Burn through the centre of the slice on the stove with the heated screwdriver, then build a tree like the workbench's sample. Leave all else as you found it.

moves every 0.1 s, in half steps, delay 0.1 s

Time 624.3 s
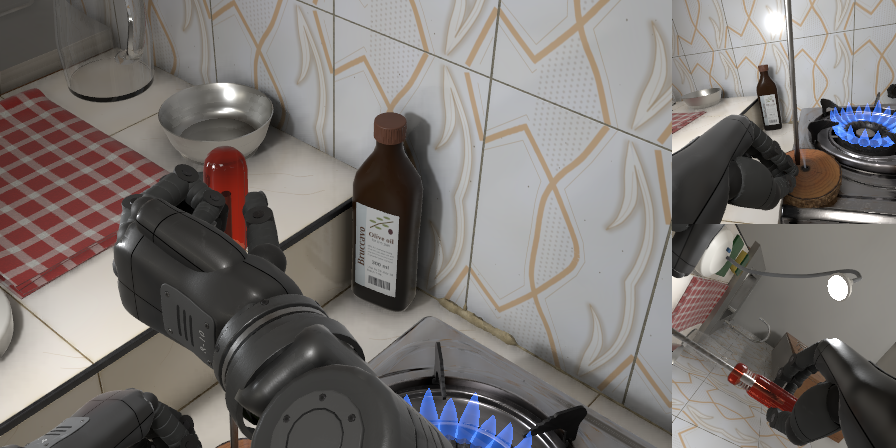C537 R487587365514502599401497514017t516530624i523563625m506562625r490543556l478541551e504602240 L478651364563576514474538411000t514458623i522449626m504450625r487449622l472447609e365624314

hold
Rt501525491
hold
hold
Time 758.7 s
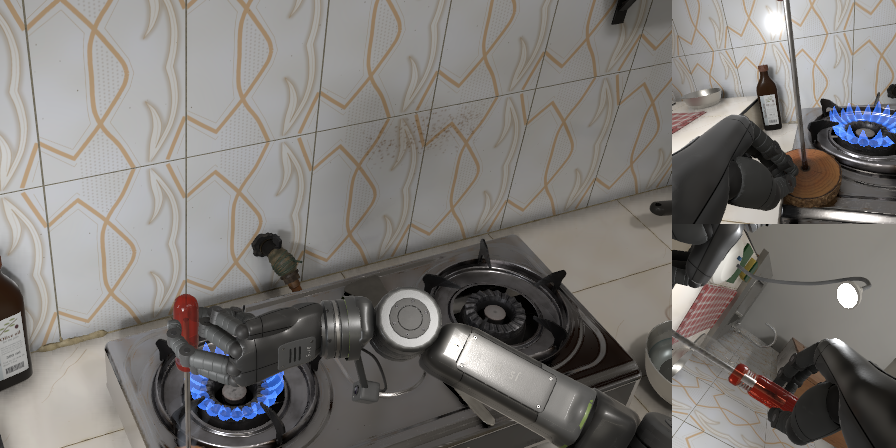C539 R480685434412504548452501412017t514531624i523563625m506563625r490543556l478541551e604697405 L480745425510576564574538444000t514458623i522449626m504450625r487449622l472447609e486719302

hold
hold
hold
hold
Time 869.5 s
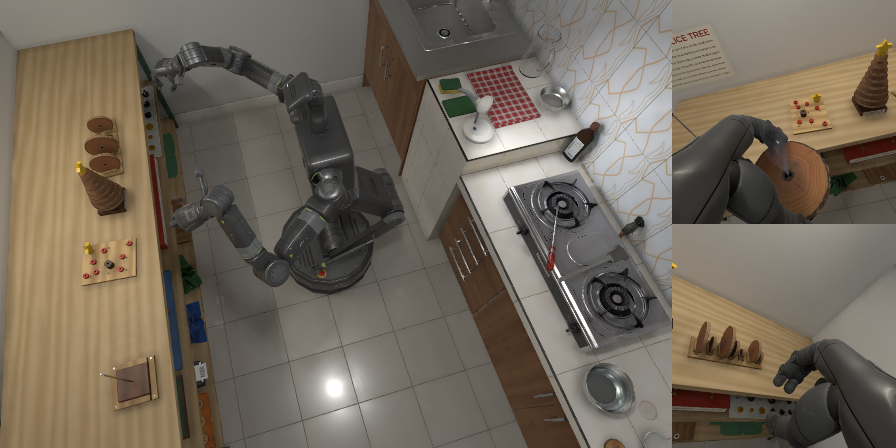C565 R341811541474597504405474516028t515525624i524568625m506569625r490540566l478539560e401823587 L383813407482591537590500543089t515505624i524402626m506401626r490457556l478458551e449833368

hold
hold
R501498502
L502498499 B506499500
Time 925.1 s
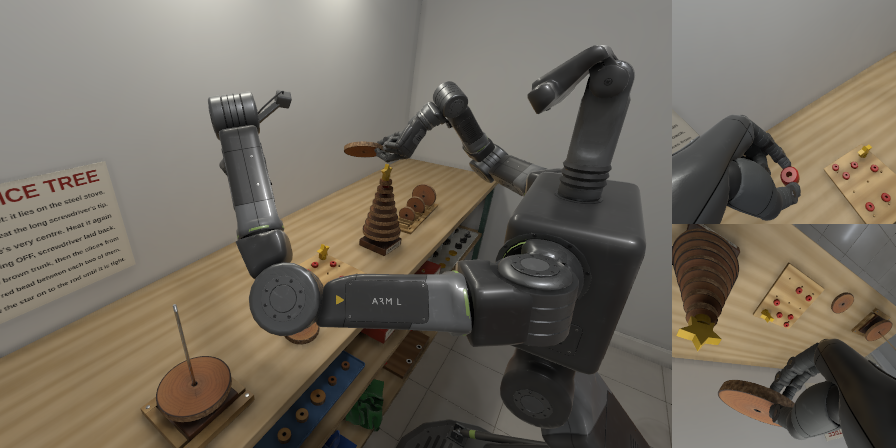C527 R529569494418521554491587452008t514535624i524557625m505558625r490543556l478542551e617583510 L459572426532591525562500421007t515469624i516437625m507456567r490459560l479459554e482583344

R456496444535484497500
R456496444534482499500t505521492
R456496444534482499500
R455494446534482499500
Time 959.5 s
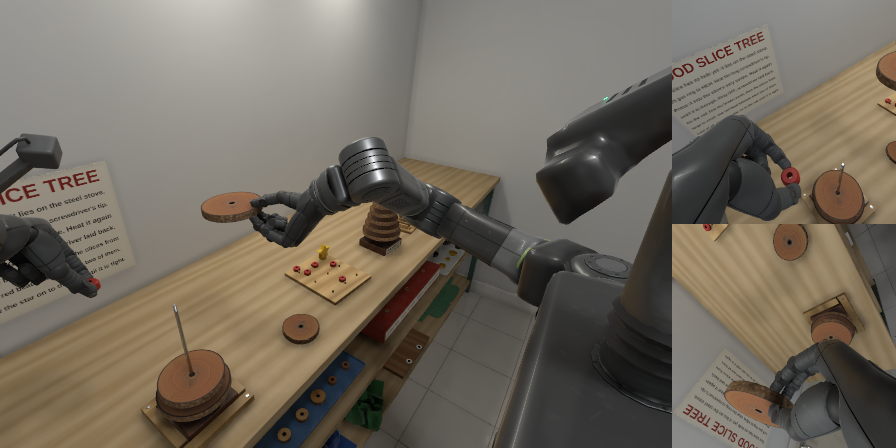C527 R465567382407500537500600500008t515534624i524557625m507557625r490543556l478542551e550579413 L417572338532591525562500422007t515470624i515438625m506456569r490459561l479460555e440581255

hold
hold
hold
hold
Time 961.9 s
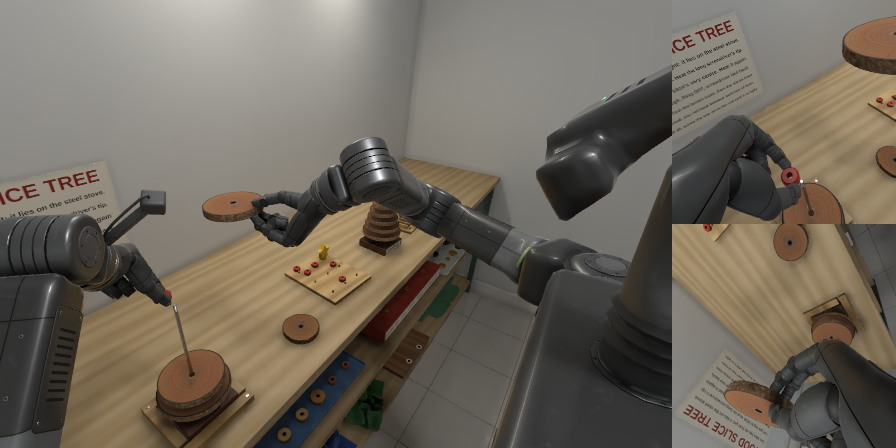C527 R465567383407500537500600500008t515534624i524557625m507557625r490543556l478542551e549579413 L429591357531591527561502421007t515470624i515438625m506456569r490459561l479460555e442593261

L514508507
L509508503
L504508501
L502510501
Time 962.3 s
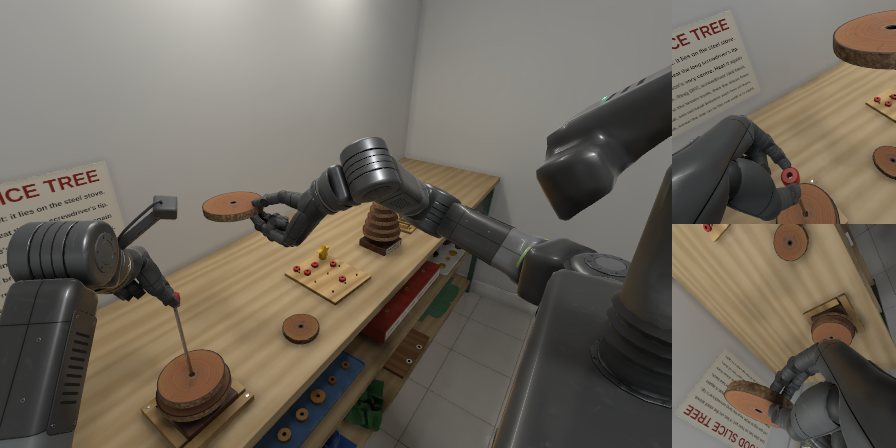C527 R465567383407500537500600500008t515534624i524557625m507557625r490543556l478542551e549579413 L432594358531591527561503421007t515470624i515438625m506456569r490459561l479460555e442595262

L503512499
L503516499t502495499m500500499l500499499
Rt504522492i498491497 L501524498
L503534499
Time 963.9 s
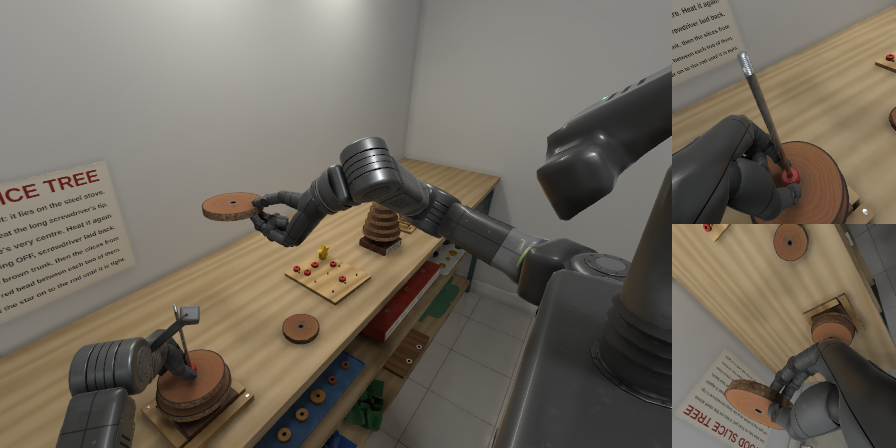C527 R465567383407500537500600500008t516535624i525558626m507557625r490543556l478542551e549579413 L431636358531591527561503421008t515470624i515438626m506456568r490459561l478459555e449616252

Lt500501500i500498500
L501496498t500502500i500498500
L498484495t500503500i499497500
R501500496 L493472489t500505500i499494500m500500501r500500501l500500501
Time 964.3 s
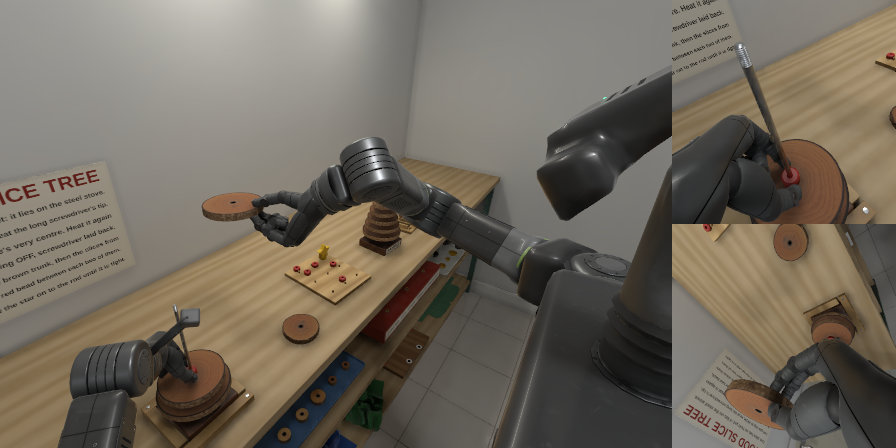C527 R465567383407500537500600500008t516535624i525558626m507557625r490543556l478542551e549579413 L431636358531591527561502421010t515472625i515436626m506456568r490459561l478459555e449616252

R493510485 L490456480500502500500t500505500i500493500m500500502r500500502l500500502
R483522471 L489446471500504500500r500500503
R472534459501500503500 L489432458500506500500m500500502l500500502
R468540451 L492428449500508500500m500500502r500500502
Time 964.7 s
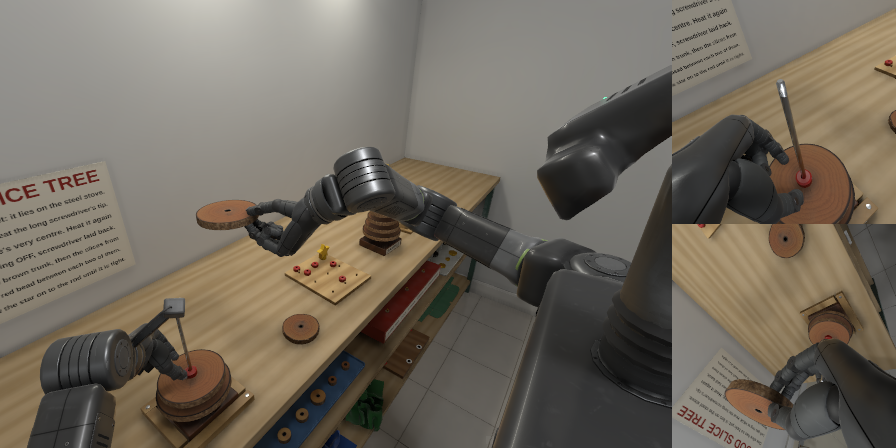C527 R462570379407500537500600500008t516535624i525558626m507557625r490543556l478542551e547580411 L429627354532591527560502420019t515477625i515429626m506456570r490459563l478460556e448612250

R466544446499500504500 L491422440500508500500m500500502r500500502l500500501
R465544443 L494420437498510499500m500500502l500500501
R464546445501500503500 L494418437498510499500m500500502r500500502
R465546448501500503500 L494420439498510499500m500500502
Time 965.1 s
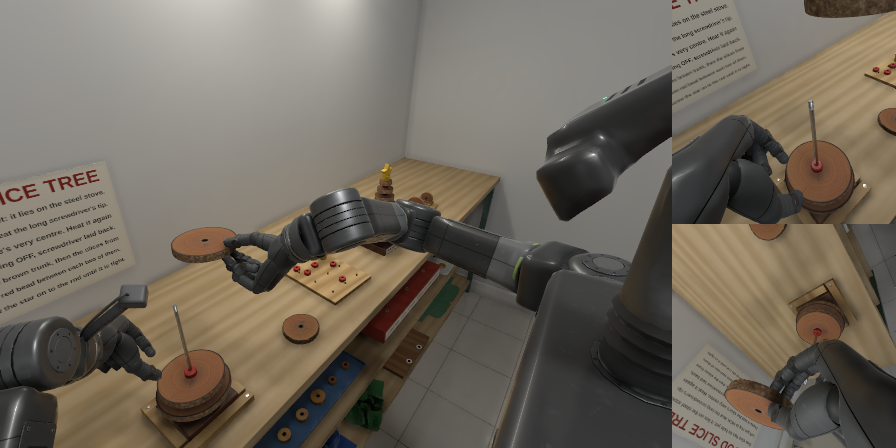C527 R454580368407498537498600500008t516535624i525558626m507557625r490543556l478542551e538584405 L427611341533591524555502416020t515477625i515429626m506457572r490459565l478460558e445605243

R467546448 L494422439498510499500l501501501
R468542451499500504500t501521492 L495420441498510499500
R473538457 L495422441497510501500
R480528466 L496428444497510501500
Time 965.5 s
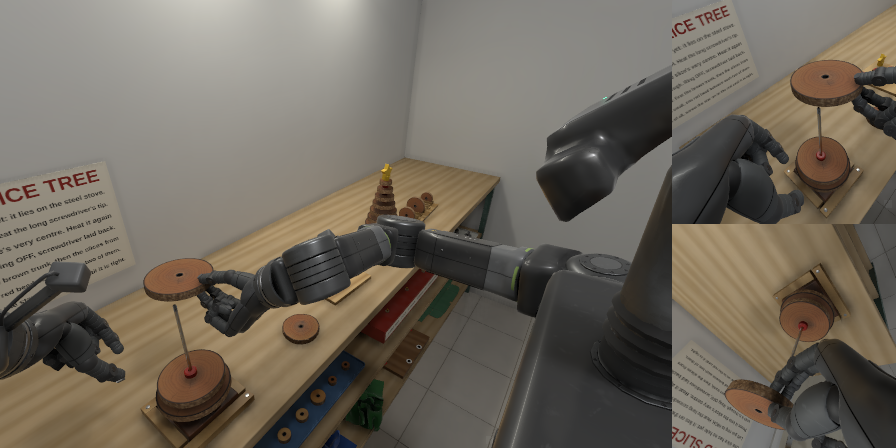C527 R446590357407496538496600500008t516535624i525558626m507557625r490543556l478542551e530589397 L425595328535591521549501413020t515478625i515429626m506457574r490459566l479460559e444597238

R490514480 L497438453498508499500
L498450463
L500470481500504500500
L502488494
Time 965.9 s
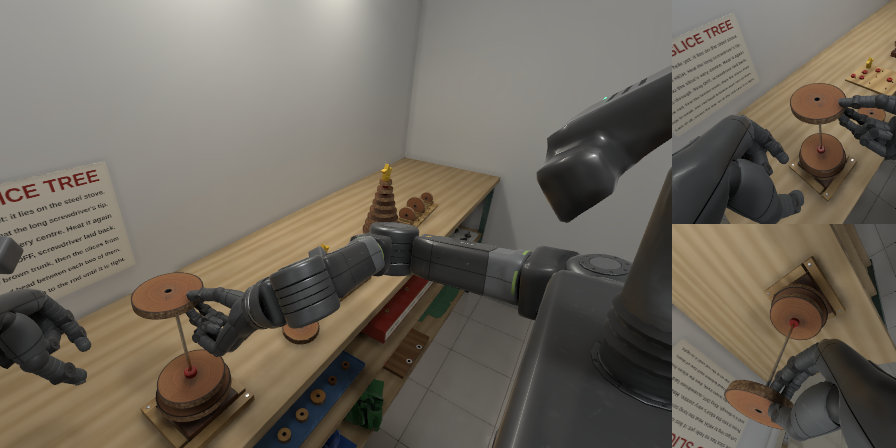C527 R444593353407496538496600500008t516535624i525558626m507557625r490543556l478542551e527591393 L424583318536591519545501411020t515478625i515428626m506457574r490459566l479461559e443591235

hold
hold
hold
hold
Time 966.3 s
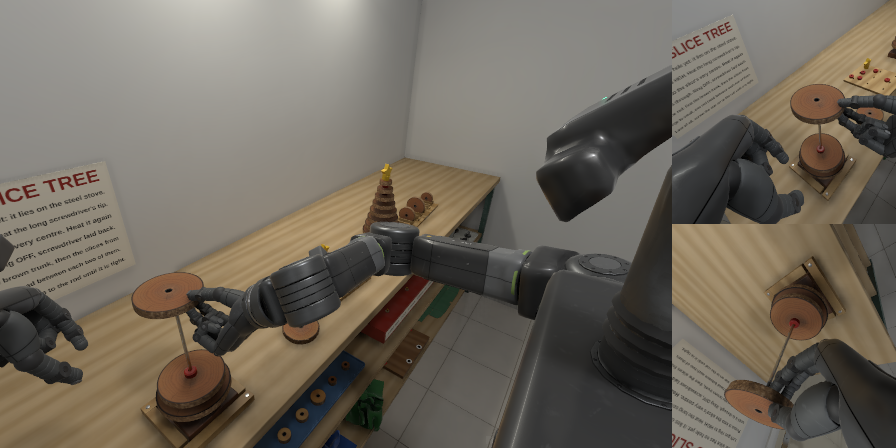C527 R444593353407496538496600500008t516535624i525558626m507557625r490543556l478542551e527591394 L424582318536591518544501410020t515478625i515428626m506457574r490459566l479461559e443590235

R504496501 L504498501
L506498502
hold
L504498501
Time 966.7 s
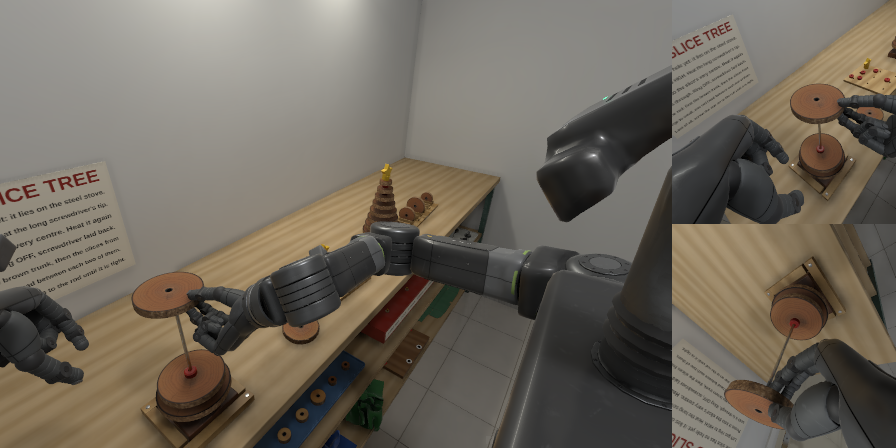C527 R444593353407496537496600500008t516535624i525558626m507557625r490543556l478542551e527591394 L424583318536591518544501410020t515478625i515428626m506457574r490459566l479461559e443590235

hold
hold
R506502502
R509508503
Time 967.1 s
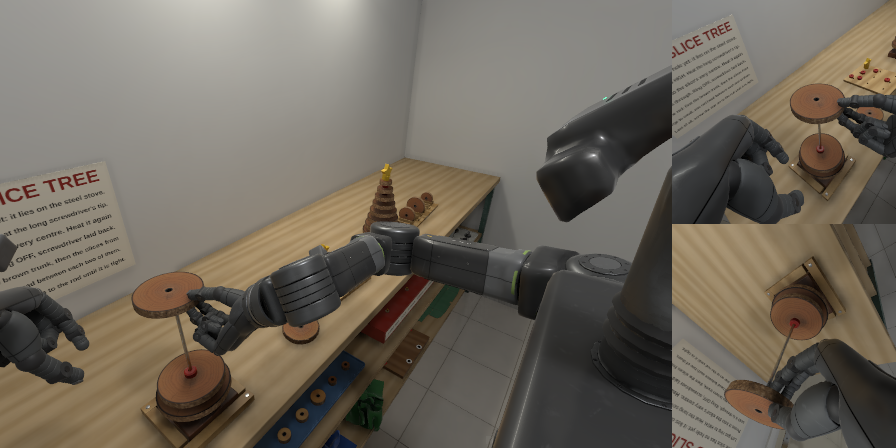C527 R444593353407496538496600500008t516535624i525558626m507557625r490543556l478542551e527591394 L424583318536591518544501410020t515478625i515428626m506457574r490459566l479461559e443590235

R508514503
R504516501
R502516501
R504518501
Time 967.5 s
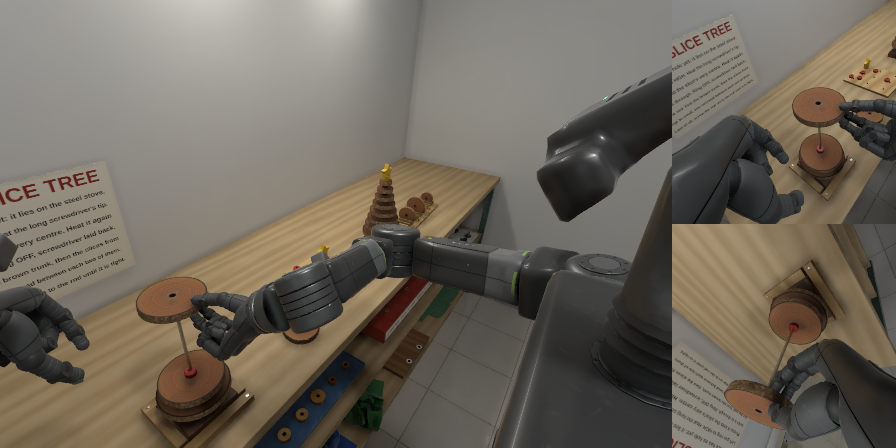C527 R445596354407496538496600500008t516535624i525558626m507557625r490543556l478542551e528592394 L424583318536591518544501410020t515478625i515428626m506457574r490459566l479461559e443590235

R504524501
R504534501 L504496501500498500500
R503550499 L502492507500494500500
R502566501 L501488515500490500500
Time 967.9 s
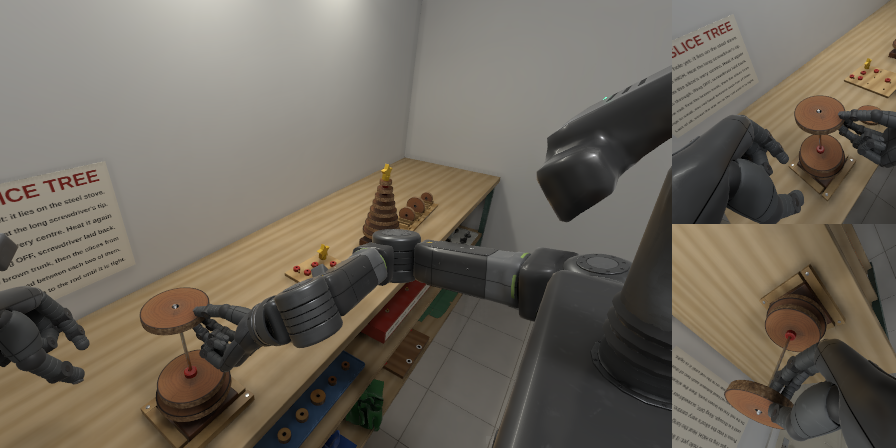C527 R445604354407496538496600500008t516535624i525558626m507557625r490543556l478542551e530597395 L424582318536591519546501411020t515478625i515428626m506457574r490459566l479461559e442590235

R502586501e517552495 L500484523500486500500
R504594501 L500482530500482500500
R504586501 L500478532500480500500
R504566501 L500478532499478502500
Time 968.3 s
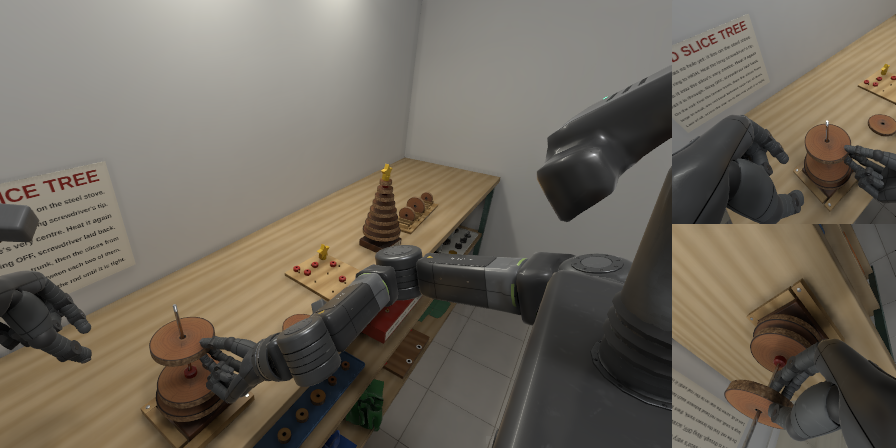C527 R445623354407496538496600500008t516535624i525558626m507557625r490543556l478542551e534607394 L423579324534591523556500417020t515477625i515428626m506457574r490459566l479461559e441588239

R503544499 L500476532499478502500
R503528499 L499478534500480500500
R502516501 L500480532500480500500
R504512501t501516494i498493497m499493497 L500482530500480500500
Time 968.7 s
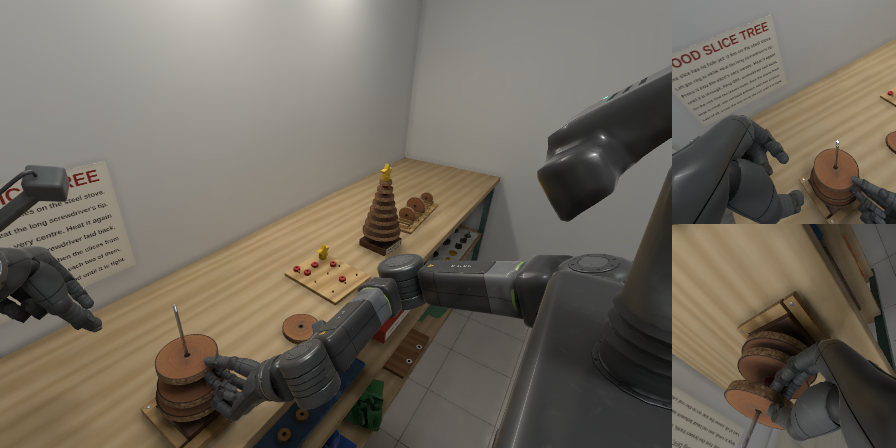C527 R445631354407496538496600500008t516535624i525558626m507557625r490543556l478542551e535611393 L422575331530591527568500427020t515478625i515428626m506457574r490459566l479461559e440584245

R504502501t500505498i499498499m499497499 L500482523500484500500
Rt500499500i500501500m500501500 L500484519500488500500
R504494499t500499500i500501500 L500490511500492500500
R507496498t500499500i500502500m501502500
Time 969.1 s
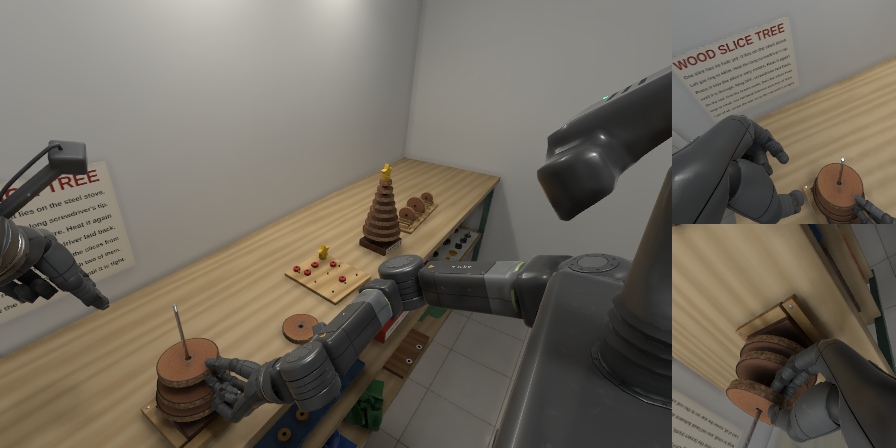C527 R445631354407496538496600500011t516533624i524559625m507558626r490543556l478542551e535611393 L421572335527591530574500433020t515478625i515428626m506457574r490459566l479461559e440582248

R510500497t500499500i500502500m500502500
R512504496t500497500i500503500m500503500
R515506494t500498500m500504500
R518506496t500499500
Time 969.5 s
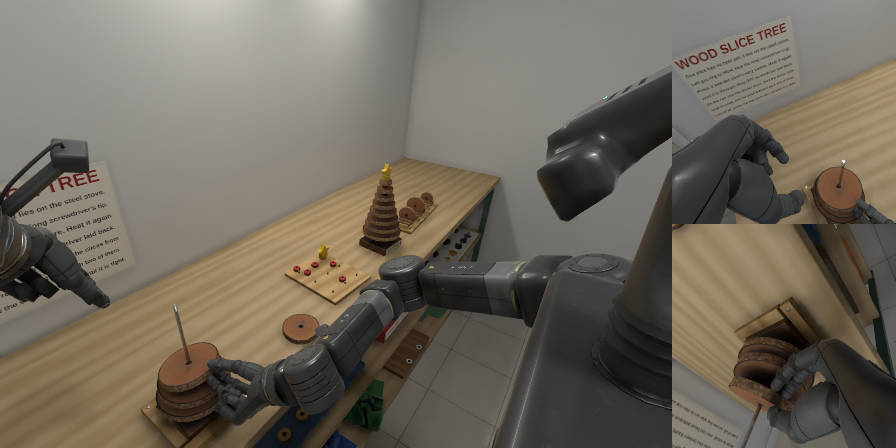C527 R446632353407496537496600500016t516531624i524562625m507562626r490543556l478542551e536612393 L421573335527591530575500434020t515478625i515428626m506457574r490459566l479461559e440582249

R521500495
R523490493
R525472490i500501500r500498504l500499503
R527454490m499500500r500499503
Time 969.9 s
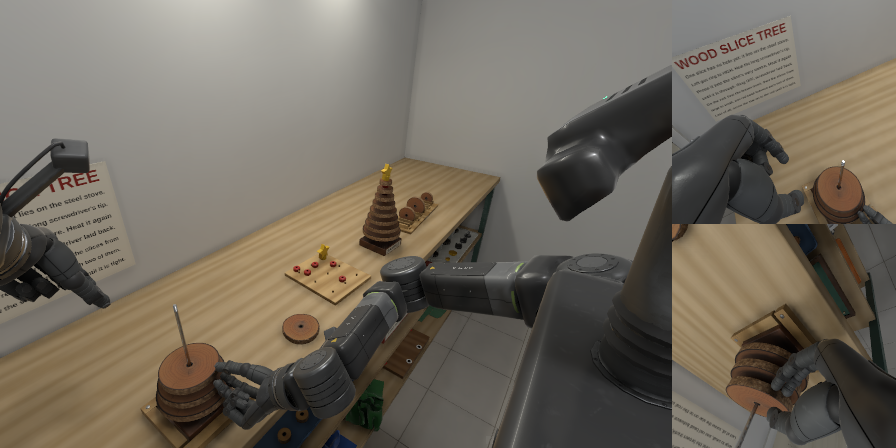C527 R451631351407496537496600500018t515530624i524563626m507564626r490542557l478541552e537612394 L421573335527591530575500433020t515478625i515428626m506457574r490459566l479461559e440582249

R522430491496504501500r500497504l501497504
R518410491491506501500m499499500r500499505l501499504
R513394494489508500500i499500500l501499504
R511388498485508501500r500501503
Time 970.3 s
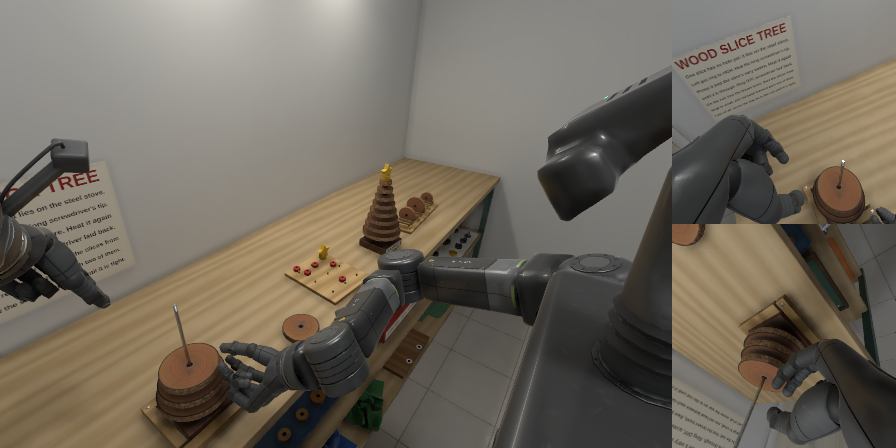C527 R455616350408498540496600496018t515530624i524564626m506564626r490540562l479539557e534608394 L421573335527591530575500433020t515478625i515428626m506457574r490459566l479461559e440582249

R511392506483510500500r500500502l500500502e475442500
R511400518480512502500r500500502e486418516 Le500494494
R514422545477514500500l500500501e513408541
R518438570472516501500e539430554
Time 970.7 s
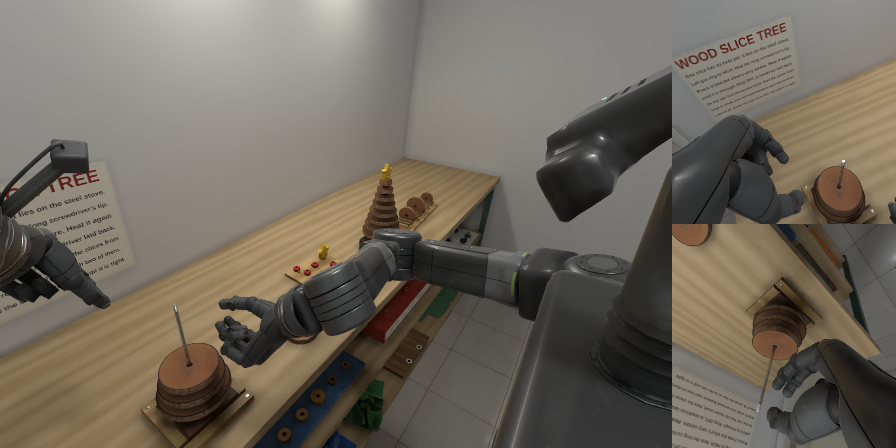C527 R456595352412503547494598483018t515530624i523564626m506563626r490540565l479539559e529595395 L421573335527591530575499434020t515478625i515428626m506457574r490459566l479461559e440582248

R520452588468518501500e551470554
R522460596466520501500
R520464600466520501500
R520462600466520501500
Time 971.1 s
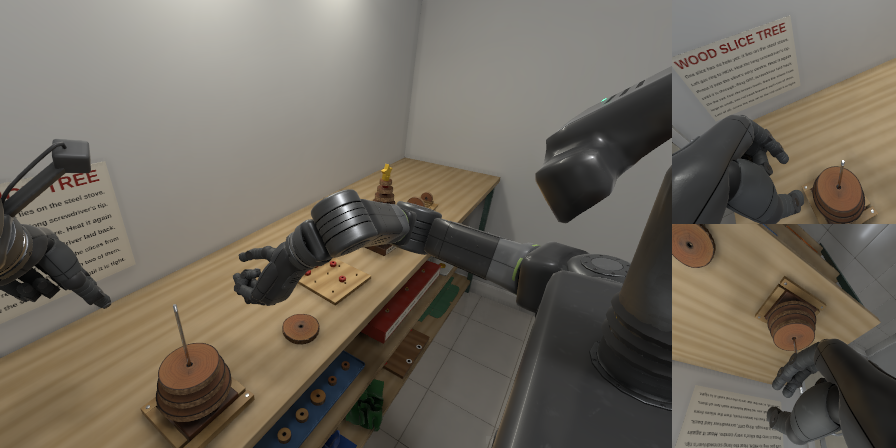C527 R461586372419515556491592461018t515530624i523564626m506563626r490540566l479539559e539586406 L421573335527591530575500433020t515478625i515428626m506457574r490459566l479461559e440582248

R521462598466520501500
R521462598466520501500
R522462601466520501500
R522464601466520501500 L504498501
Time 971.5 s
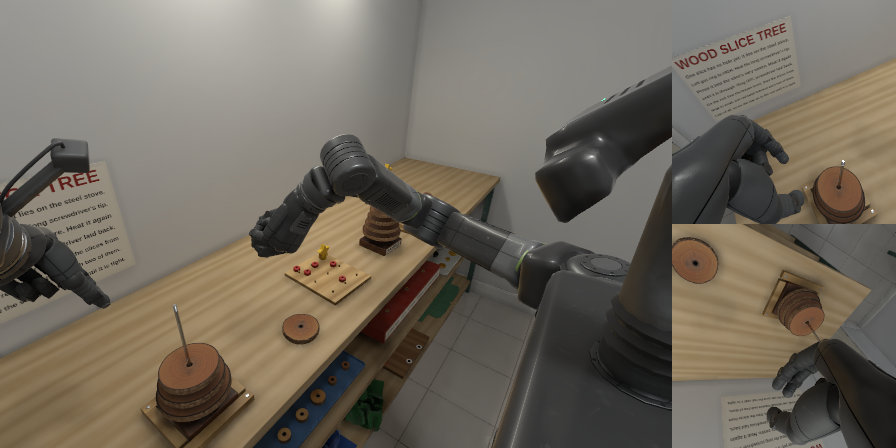C527 R465579393427530561483579441018t515530624i523564626m506563626r490540566l479539559e550586413 L421572335527591530575500433020t515478625i515428626m506457574r490459566l479461559e440582248

R520464600468520501500
R519464598468518501500
R517466584472516501500
R515472567478514501500
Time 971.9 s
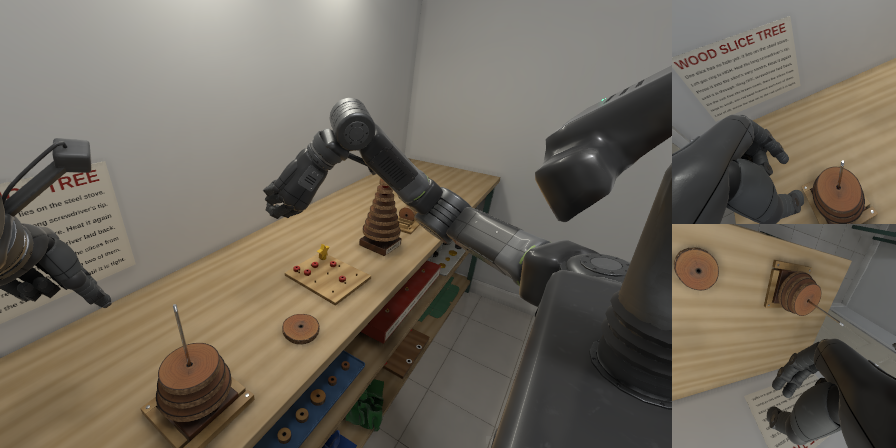C527 R469572414435545561474562426018t515530624i523564626m506563626r490540566l479539559e558584417 L421573335527591530575500434020t515478625i515428626m506457574r490459566l479461559e440582248

R508484537487508500500
R504494512
hold
hold
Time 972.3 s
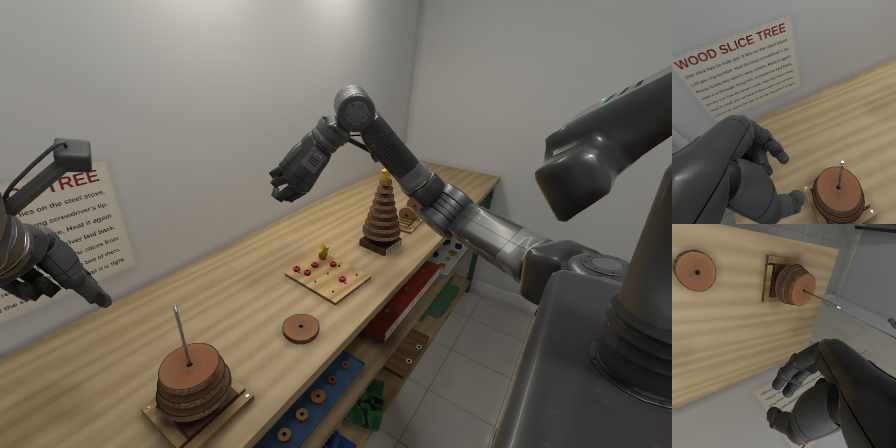C527 R471570421438550560470556423018t515530624i523564626m506563626r490540566l479539559e559582417 L421573335527591530575500433020t515478625i515428626m506457574r490459566l479461559e440582248

R503498499
hold
B501497500
B505489500
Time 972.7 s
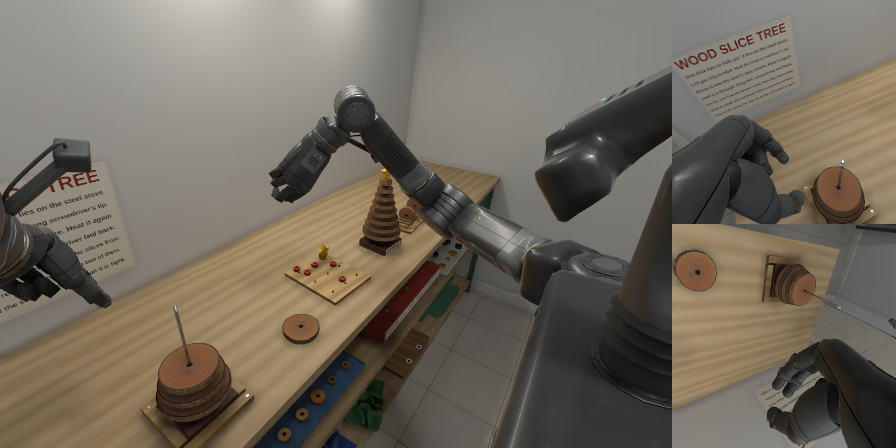C527 R471570421438550561470557423018t515530624i523564626m506563626r490540566l479539559e559582417 L421573335527591530575500433020t515478625i515428626m506457574r490459566l479461559e440582248

B511478500
L506498508499500502500 B516467500
B521457500
B524449500
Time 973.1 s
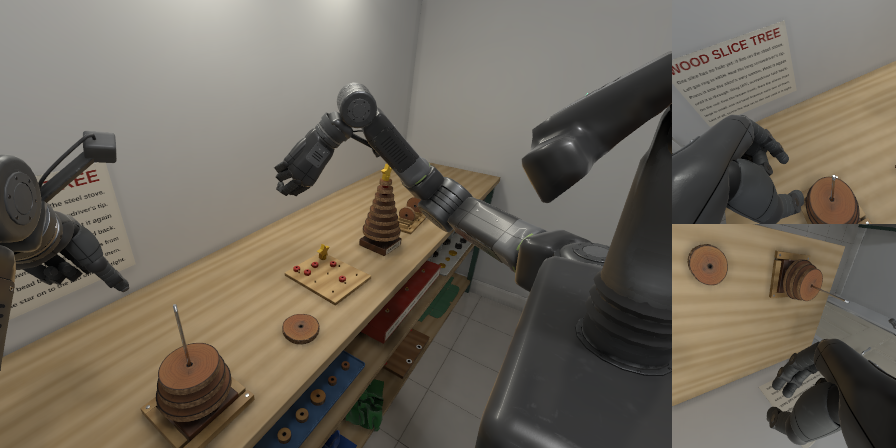C527 R473570434439550561470557423018t515530624i523564626m506563626r490540566l479539559e562582432 L424573349527591530575500433020t515478625i515428626m506457574r490459566l479461559e443582262

B527443500
B528441499
B528442499
B527445499
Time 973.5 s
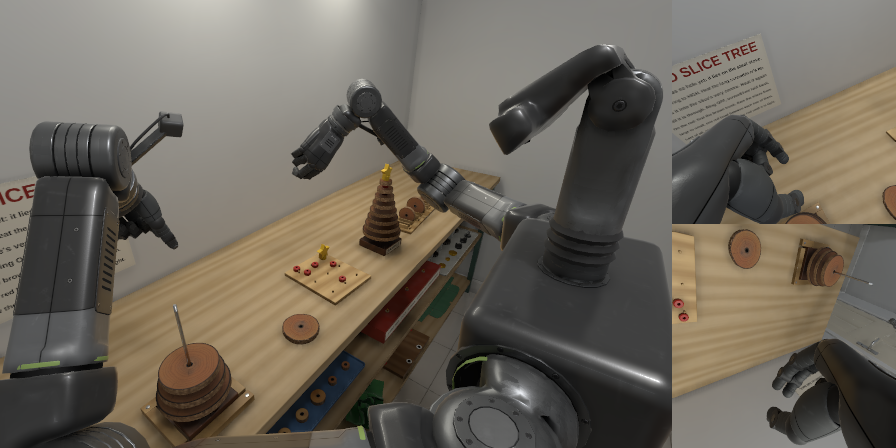C527 R478570459439550561470556423018t515530624i523564626m506563626r490540566l479539559e566582452 L429573374527592530575500433020t515478625i515428626m506457574r490459566l479461559e447582282

B525449500
B521456500
B517465500
B512476500
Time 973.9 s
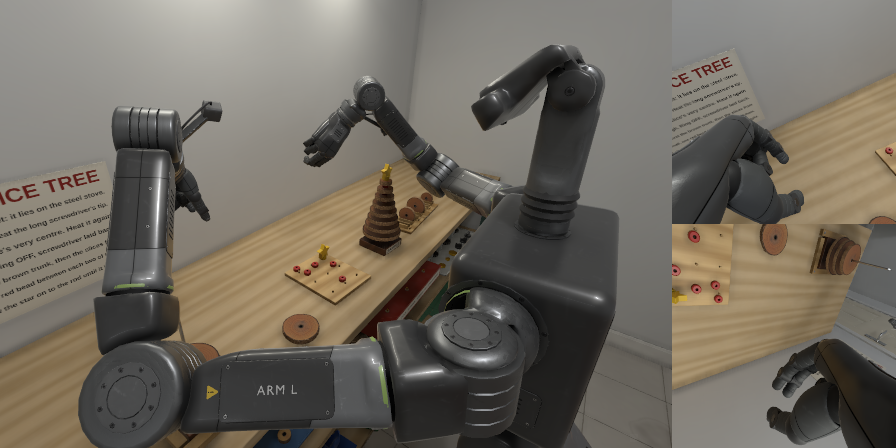C527 R483570484439550561470556423018t515530624i523564626m506563626r490540566l479539559e572582479 L434572399527592530575500433020t515478625i515428626m506457574r490459566l479461559e452582310

B506488500
hold
hold
hold
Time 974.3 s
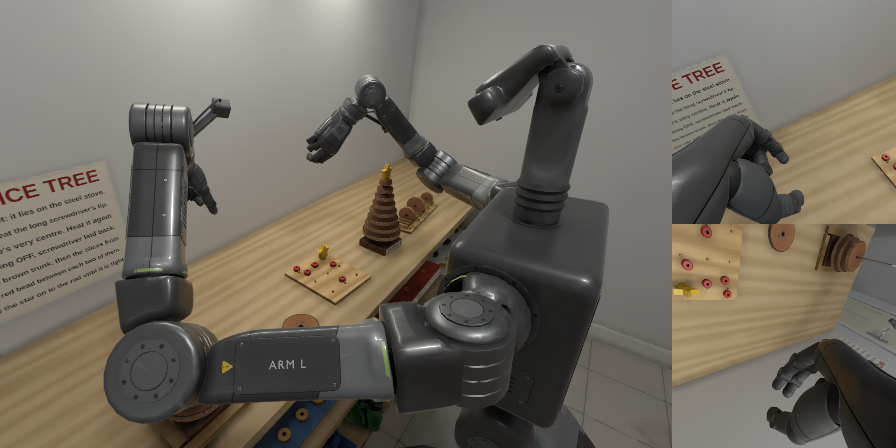C527 R484570485438550561470557423018t515530624i523564626m506563626r490540566l479539559e572582482 L434572400527591530575500433020t515478625i515428626m506457574r490459566l479461559e453582312

hold
hold
hold
hold
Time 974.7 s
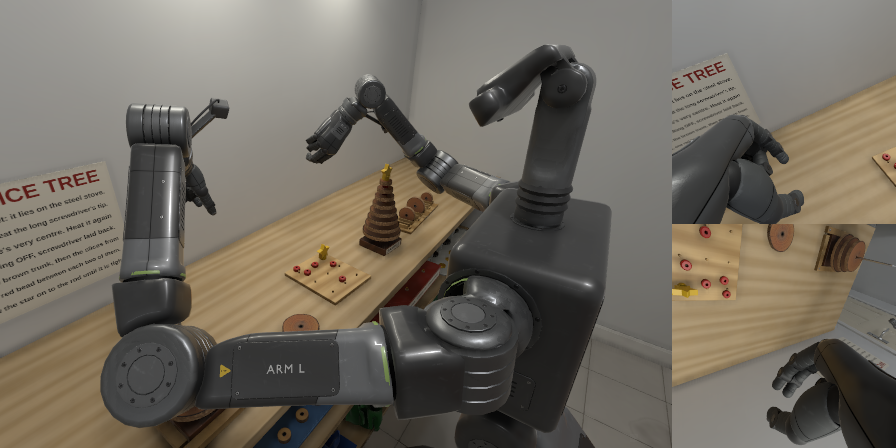C527 R484570486439550561470556423018t515530624i523564626m506563626r490540566l479539559e572582482 L434573401527592530575500433020t515478625i515428626m506457574r490459566l479461559e453582313

hold
hold
hold
L513512517500506500500
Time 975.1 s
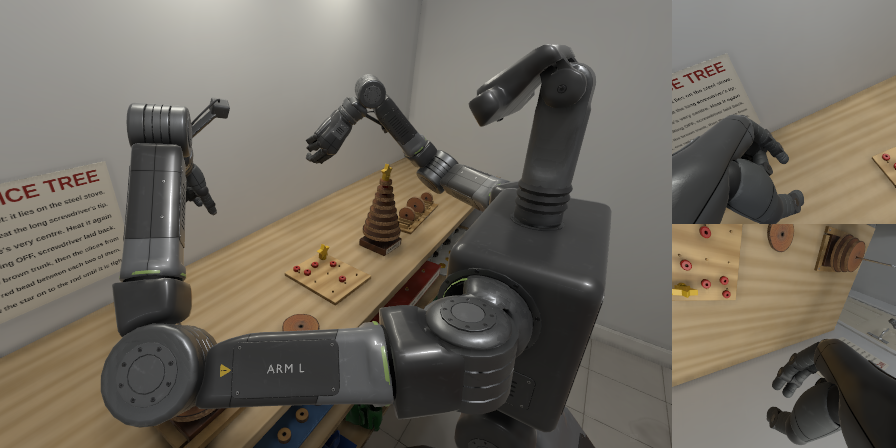C527 R484570486439550561470557423018t515530624i523564626m506563626r490540566l479539559e572582482 L434572401527592530575500433020t515478625i515428626m506457574r490459566l479461559e453582313

L527526539500512500500
L538540556500518500500
L542546563500522500500
L548552570500526500500
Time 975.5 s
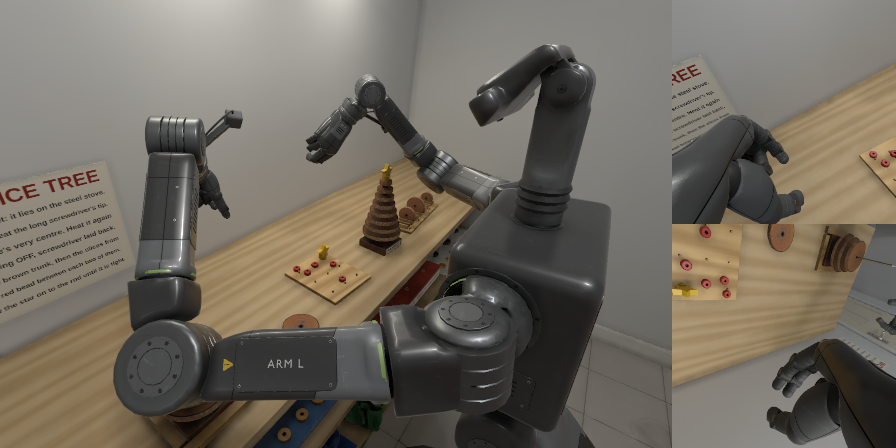C527 R484570486439550561470557423018t515530624i523564626m506563626r490540566l479539559e572582482 L440579409530591527568500426020t515478625i515428626m506457574r490459566l479461559e453584317

L549552572500526500500
L550554575500526500500
L550556575502526501500
L550554575502524501500
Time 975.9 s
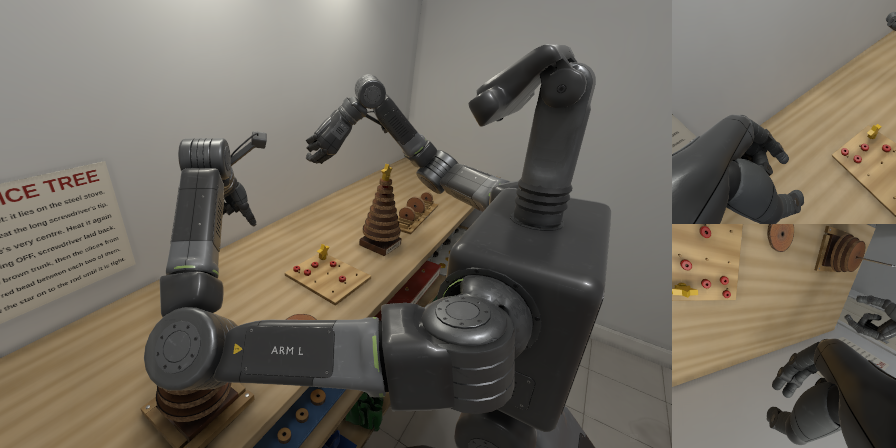C527 R484570486439550561470557423018t515530624i523564626m506563626r490540566l479539559e572582482 L450591425535592521552500415020t515478625i515428626m506457574r490459566l479461559e454591328

L550556575500524500500
L550554575500526500500
L552556575500526500500
L550556575502526501500
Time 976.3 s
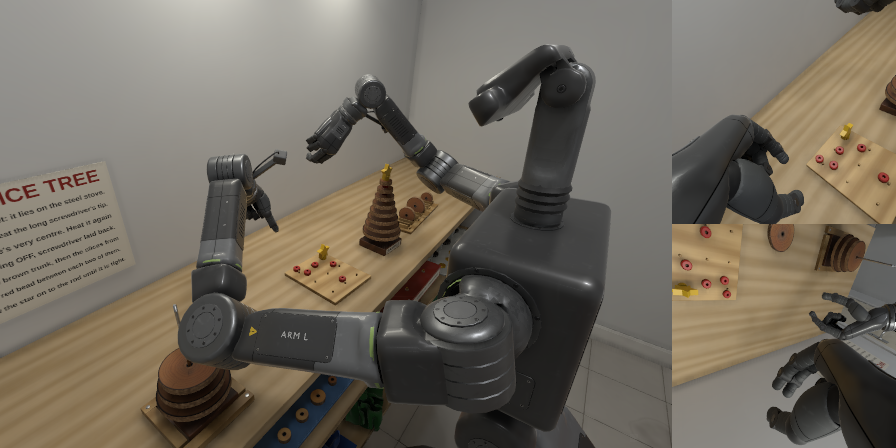C527 R484570486439550561470557423018t515530624i523564626m506563626r490540566l479539559e572582482 L461603441538592514535499406020t515478625i515428626m506457574r490459566l479461559e458596341

L550556575502526501500e532510566
L548554574502524501500
L548554570502524501500
L541560559500520500500
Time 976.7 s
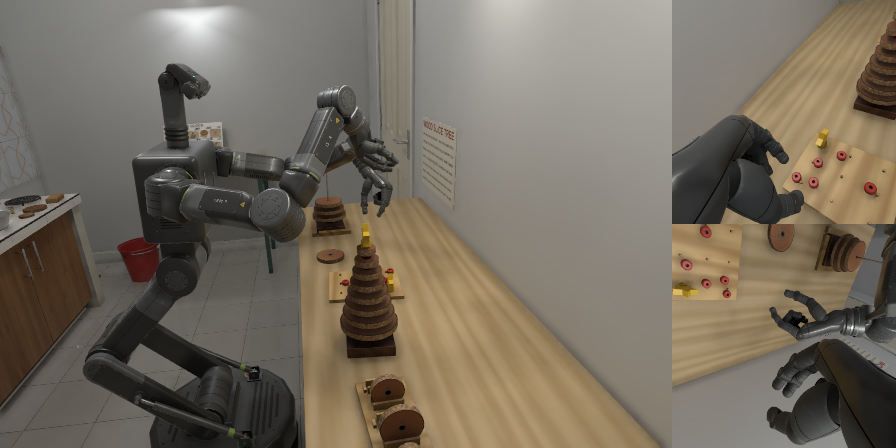C521 R532562524586550496471557577018t515530624i523564626m506563626r490540566l479539559e464573468 L522607555475591469422500562020t515478625i515428626m506457574r490459566l479461559e459590634

L507564443500516500500
L505568463499510498500
L500570479499506498500
L499570494
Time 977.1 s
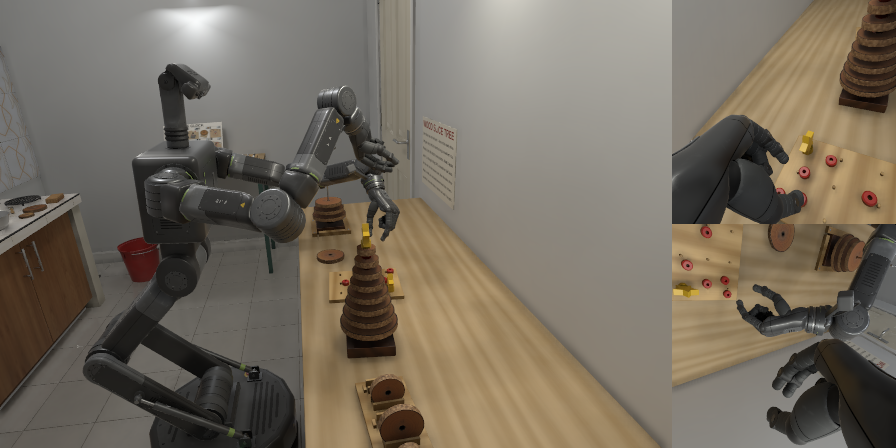C521 R532562524586550496471556577018t515530624i523564626m506563626r490540566l479539559e464573468 L523621544471591472429500571020t515477625i515428626m506457574r490459566l479461559e460593621

L497568499
L498560501500500500500
L498544501
L497524504
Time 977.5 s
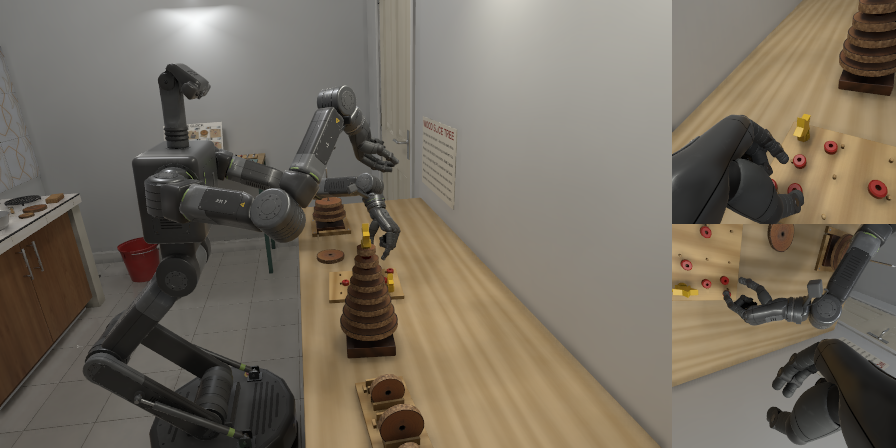C521 R532562524586550496471556577018t515530624i523564626m506563626r490540566l479539559e464573468 L524636543471591472430500571020t515478625i515428626m506457574r490459566l479461559e457600618

hold
hold
hold
hold
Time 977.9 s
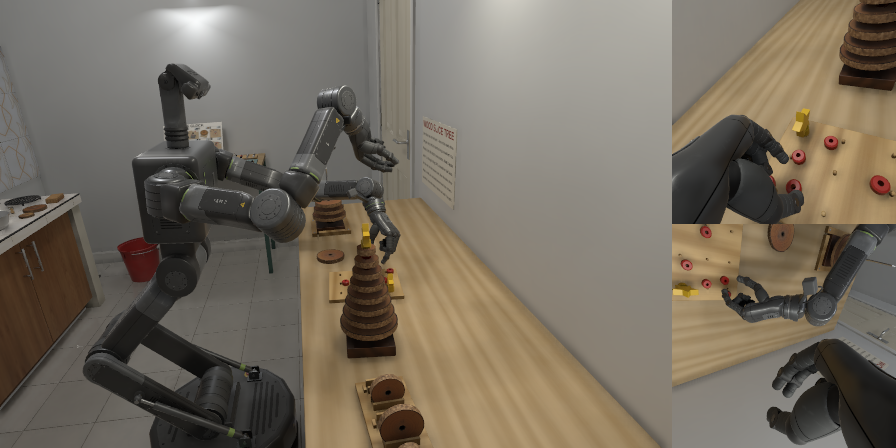C521 R532562524586550496471556577018t515530624i523564626m506563626r490540566l479539559e464573468 L523637543471591472430500571020t515478625i515428626m506457574r490459566l479461559e457601618

hold
hold
L497496504
hold
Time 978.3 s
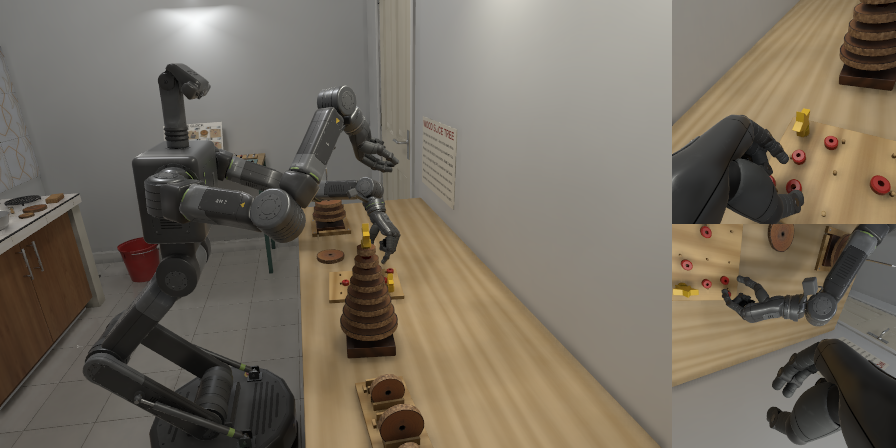C521 R532562524586550496471556577018t515530624i523564626m506563626r490540566l479539559e464573468 L523637543471591472430500571020t515478625i515428626m506457574r490459566l479461559e457601618

hold
hold
L498510501
L498522501
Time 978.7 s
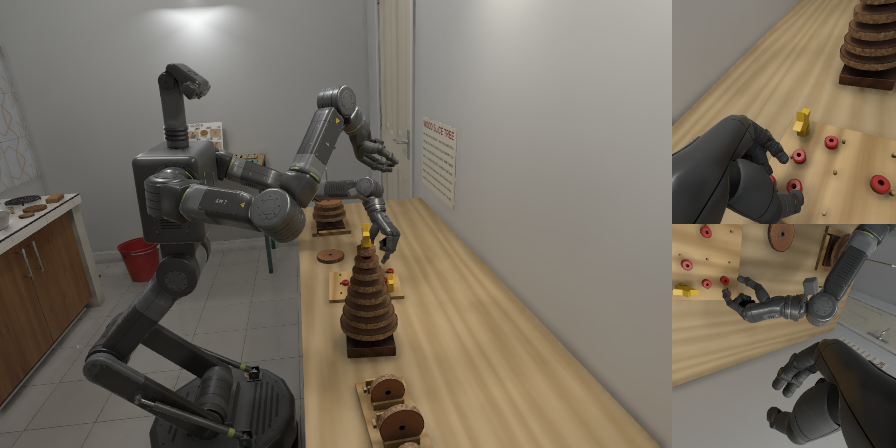C521 R532562524586550496471556577018t515530624i523564626m506563626r490540566l479539559e464573468 L524637544471591472430500571020t515478625i515428626m506457574r490459566l479461559e457601618

L498530501
L500530500497500499500
L498528501e499504498
L498524501e503500501
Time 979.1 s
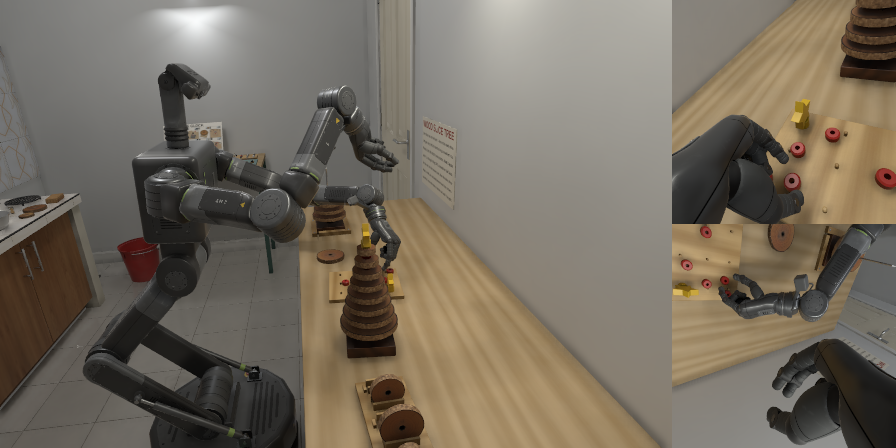C521 R532562524586550496471556577018t515530624i523564626m506563626r490540566l479539559e464573468 L524644543471591471430500571020t515478625i515428626m506457574r490459566l479461559e456603617

L499516503e502498499
L497512502t500497500i500504500e501498497
L497506502t500494500i500506500e501496497
L498504501i500506500e501498497
